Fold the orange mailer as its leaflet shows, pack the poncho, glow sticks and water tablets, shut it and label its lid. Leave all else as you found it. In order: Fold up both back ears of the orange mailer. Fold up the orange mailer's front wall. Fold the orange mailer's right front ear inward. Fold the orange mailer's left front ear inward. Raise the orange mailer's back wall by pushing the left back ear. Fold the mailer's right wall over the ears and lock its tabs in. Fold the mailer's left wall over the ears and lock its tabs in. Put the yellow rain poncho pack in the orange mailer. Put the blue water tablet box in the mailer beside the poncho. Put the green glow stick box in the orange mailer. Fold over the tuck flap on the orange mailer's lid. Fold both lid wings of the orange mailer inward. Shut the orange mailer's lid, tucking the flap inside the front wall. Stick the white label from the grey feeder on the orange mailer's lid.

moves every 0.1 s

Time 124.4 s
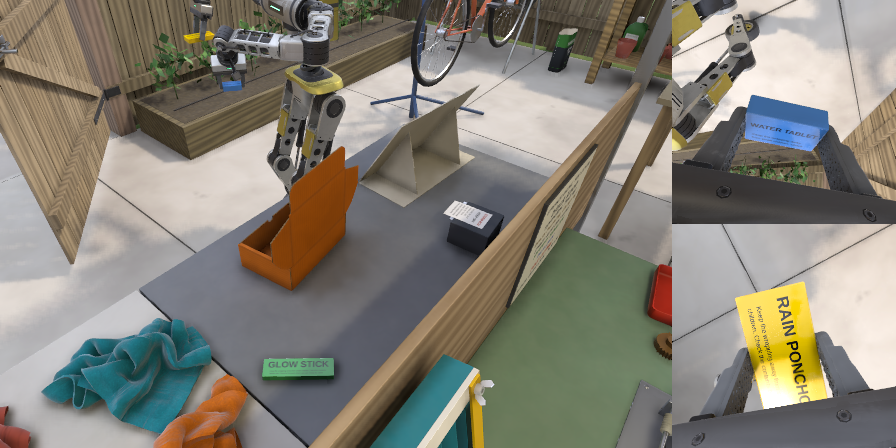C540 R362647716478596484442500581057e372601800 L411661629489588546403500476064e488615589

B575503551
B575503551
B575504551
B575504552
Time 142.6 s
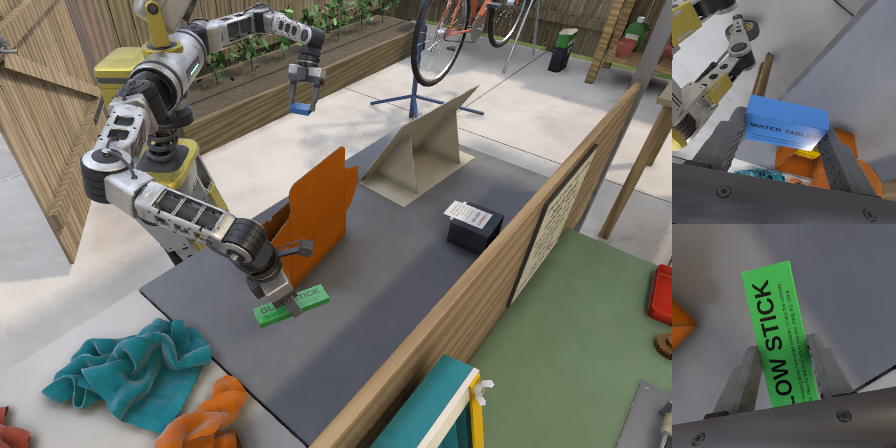C540 R481679399531594515545500410042e400614420 L476662587483588456593500463064e438615665

B500500491
B500500477
R498500499 L500500499 B500500462
B500500449
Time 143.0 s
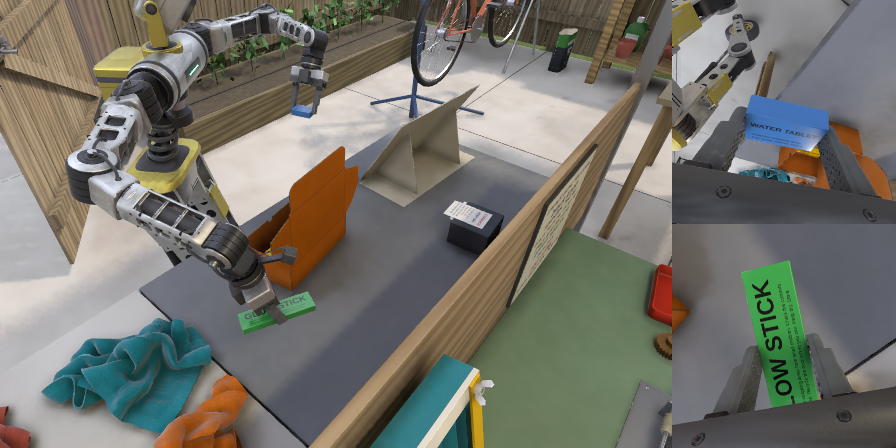C540 R471679393531594513539500408042e391614419 L478662580480588457590500457064e446615661

R499500499 L500500499 B500500439
B500500433
R499500500 B500500431
R499500500 B500500433
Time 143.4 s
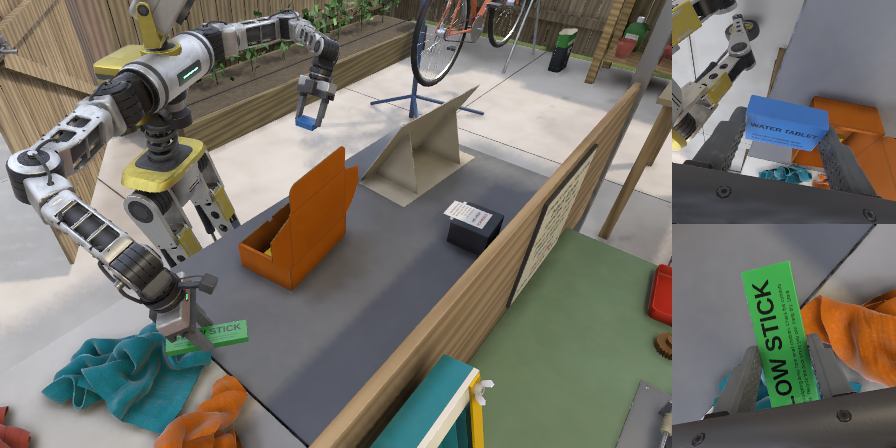C540 R438679378534594506520500402042e365614420 L482662560472588462580500440064e466615646

B500500440
B500500450
B500500463
R501499501 B500500479
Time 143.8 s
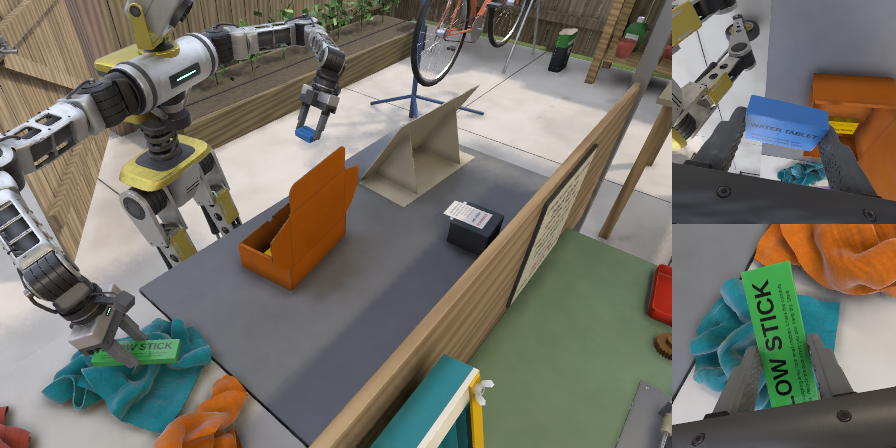C540 R410679370534594501504500400042e344614424 L483662544466588467570500428064e480615631

R502499501
R503499500 L500500501
R502500500
hold
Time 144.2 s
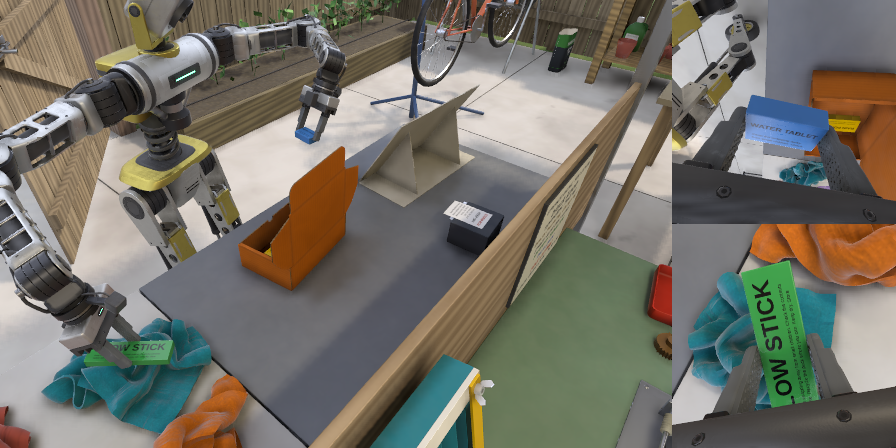C540 R409679370534594501503500400042e344614424 L483662543466588467569500428064e481615630

hold
hold
R510498519501491502500 L499508480500499500500
R519496537502482504500 L498515461500498500500
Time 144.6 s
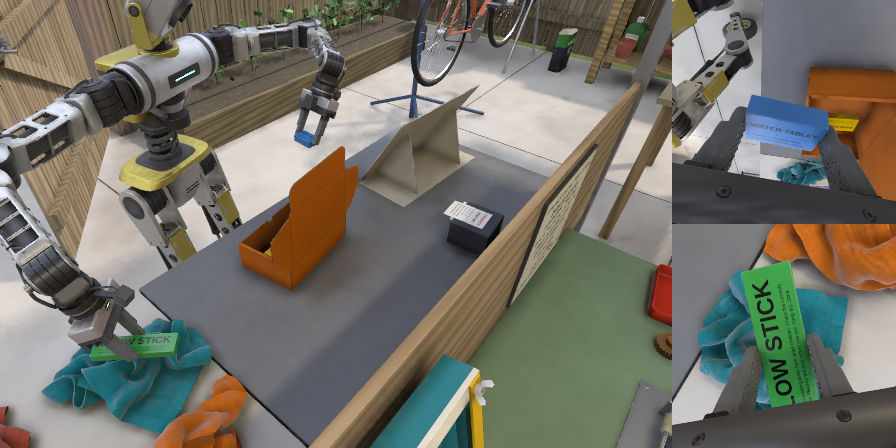C540 R410679374533594503508500400042e344614424 L482663540466588467569500428064e482615627

R522494543502480503500 L498518453500497500500
R519493544502482502500 L498518453499495500500
R517493545501486501500 L498519454499493500500
R518493545501489500500 L499520454499493500500e508506462
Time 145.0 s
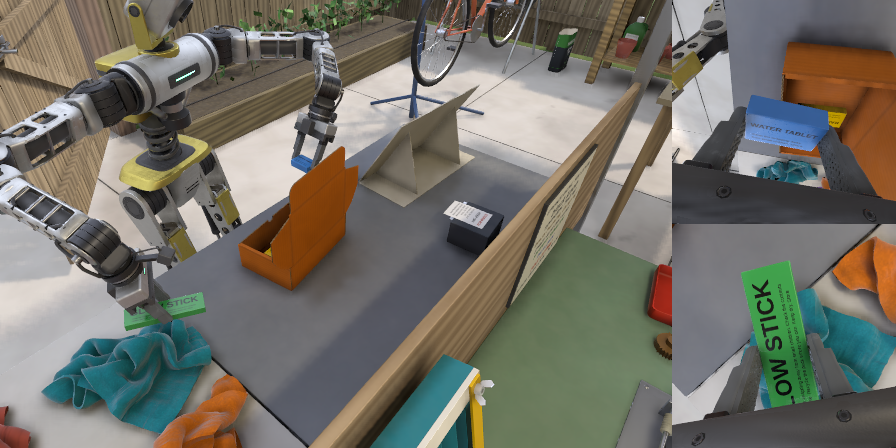C540 R420676395527595514536503407042e344614424 L481672517468588464575500434064e488619610

R519494544501490499500 L500520454500493500500
R519495543500491498500 L500520454500492499500
R519497543500492497500 L498520454500492499500
R519499544500493497500 L498519454500493500500
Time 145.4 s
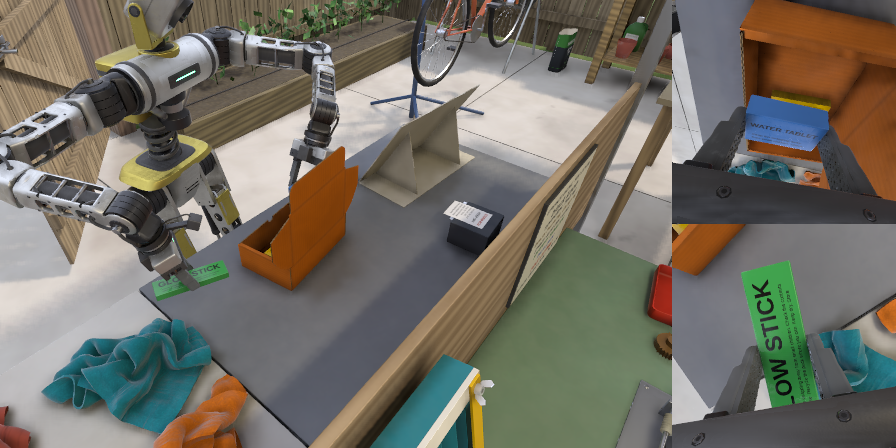C540 R429674415528595517548502412042e344614424 L480681497473588462582500442064e490623591

R520505542500494498500 L497521455500495500500
R518509537500495498500e513497498 L497524459500497499500
R511507522500497499500e508497499 L497529473500498499500
Re503499500 L499534487
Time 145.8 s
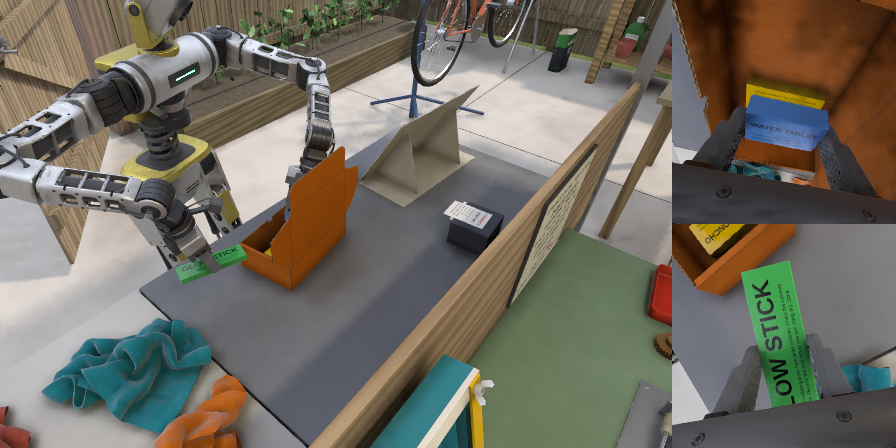C540 R435677427529594518553500415042e348613422 L479691483474589461584500446064e486628575

L500537496
L501535499
L500530500e494514496
R500500500 L500525501e495511496
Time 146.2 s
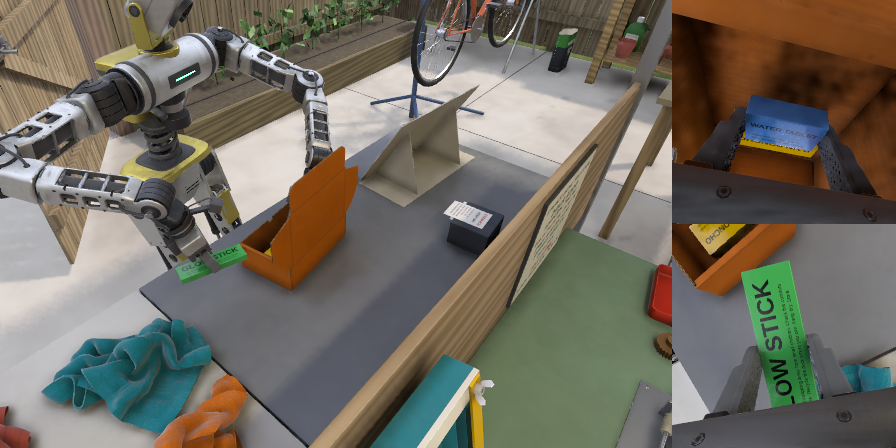C540 R435677427529594518553500415042e348613422 L479707481475588461584500446064e483637572

L500519500e496509497
L500514500
L501507500
L500502501500500500512
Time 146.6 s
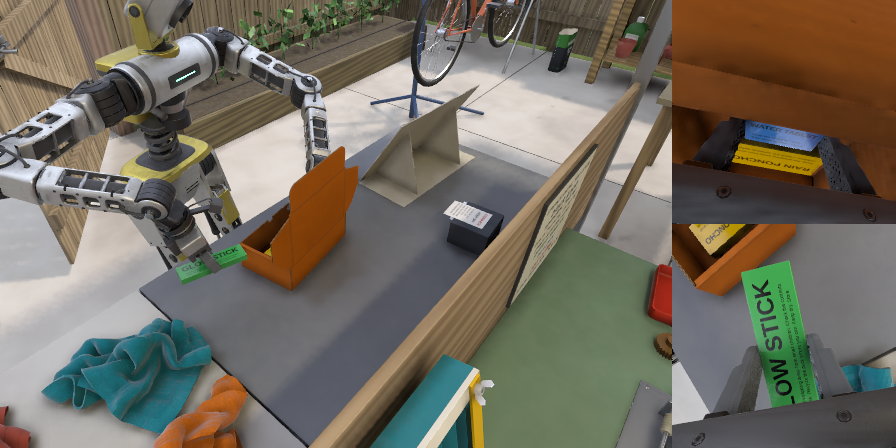C540 R435677427529594518553500415042e348613422 L479712481475588461584500446064e482640570

hold
hold
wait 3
L500478500
L500456500
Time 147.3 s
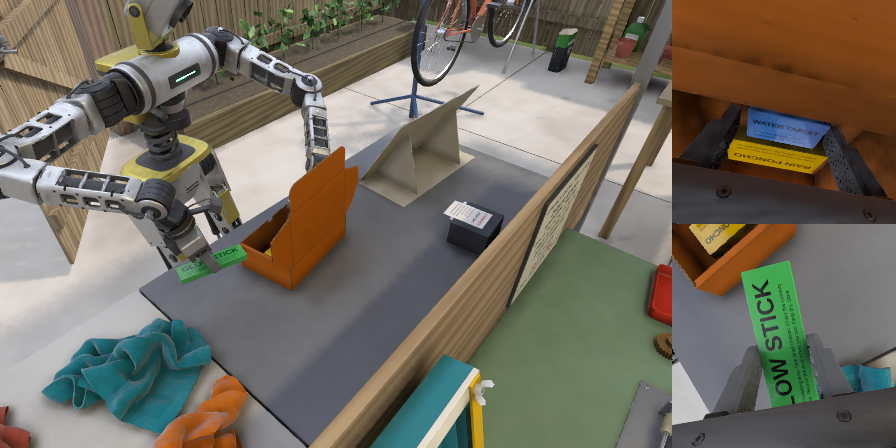C540 R435677427529594518553500415042e348613422 L479709482475588461584500446076e482638571

L501448500
L500451501499502500500e509472507
L502458507497509496500
R502500503500499500500 L505467516495518492500
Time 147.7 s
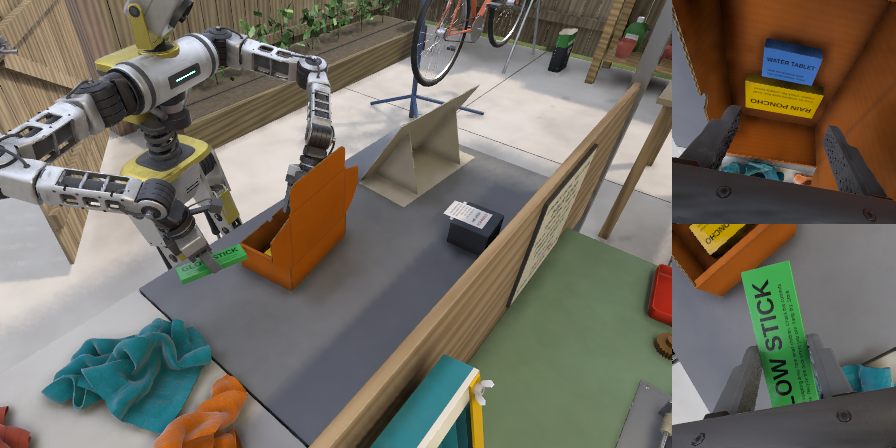C540 R435677427529594518553500415042e348613422 L479687483475588460581496441076e487626576

R514501518500497500500 L509476524493524490500
R527502533499495499500 L511483528492527488503
R533503540499493499500e540492496 L510489528492529488500
R533503541499491500500 L509492526491529488500
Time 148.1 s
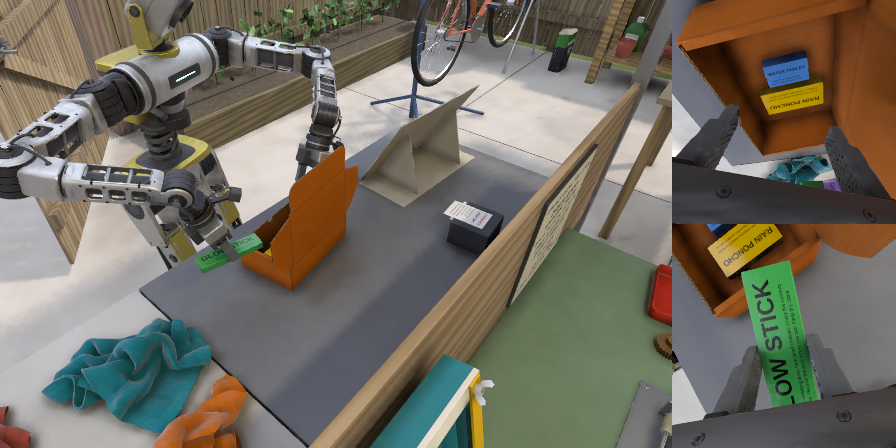C540 R445678439528594520559499419042e359612421 L483679494475588460550476417079e489624588

R533502540499490500500 L508495524491528487500
R533503540500488500500 L507497521491528487500e500499521
R533504540500487500500 L506498516492528487500
R533505541501486500500 L505499513492528487503
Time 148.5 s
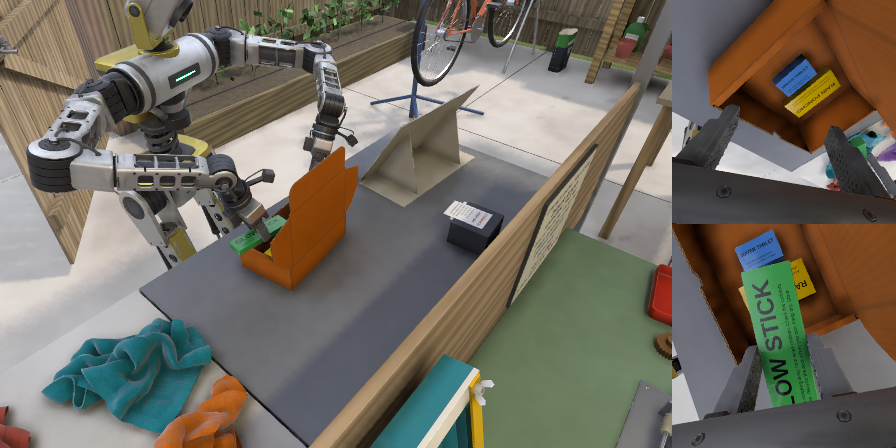C540 R460680456524594523573499431042e380610422 L487677503474587459505458409079e489624597

R532506541501486500500 L504500511491529487500
R530509538501487500500 L504500509491529487500
R523520528501492500500e535509515 L504500506491528487500
R514531517500497499500e523513511 L502501504491528487500e500502502
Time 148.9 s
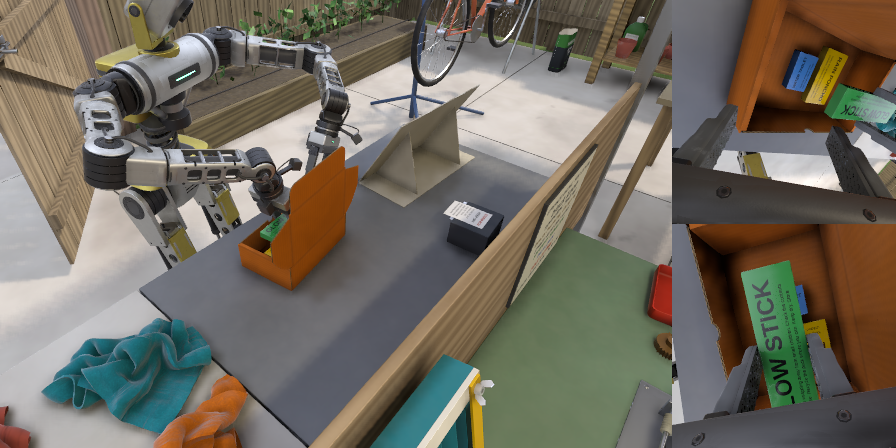C540 R473685472518594529584501445042e399613428 L489677507473587458459450424082e489626601

R506536507500499499500e512516507 L502501503492528487500e500500502
R501536501e508517505 L502502503491528486503
R499533499 L502503502491527486500
R499529500 L501504501491527486500
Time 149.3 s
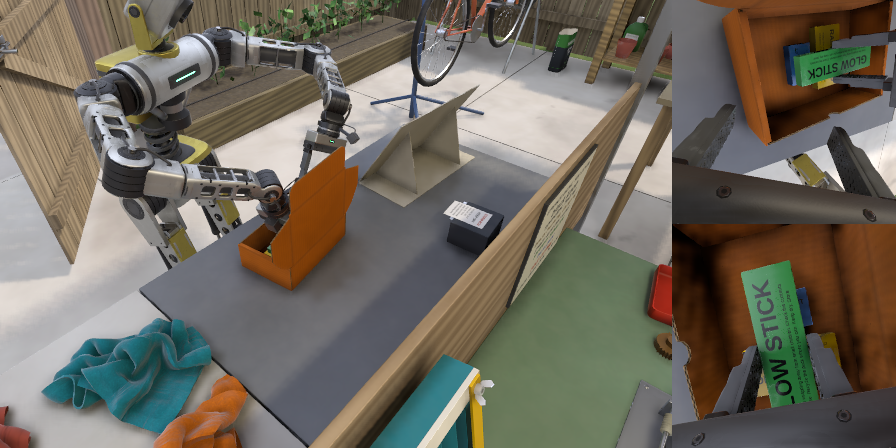C540 R474701474518594529584500446042e404620431 L489678509473586457423454456085e489627602

R500521499 L501503499492528486500
R500514499 L501505499492528486500
R500507500 L501505498491528486500
R500502501500500500512 L500506499491528486500
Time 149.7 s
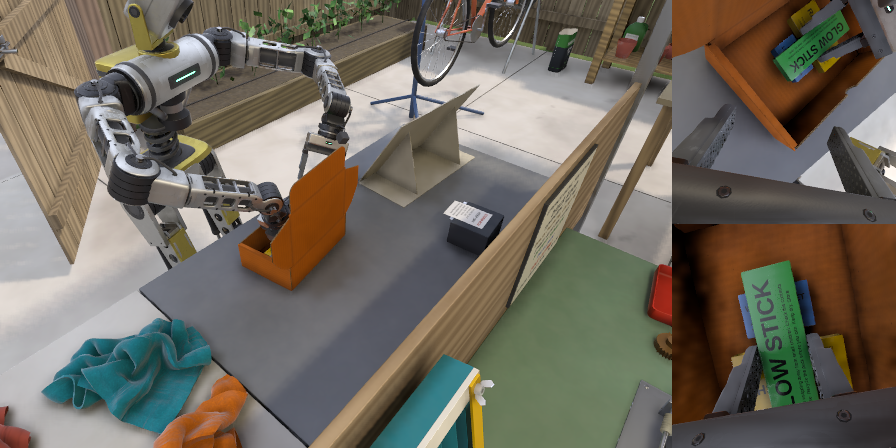C540 R474707474519594529584500446042e405624432 L490680508473586457405470498085e488630602

L500508499492528486500e499504498
L501509498492528486500e500501496
L501511498492528486500
L500511499493526488500
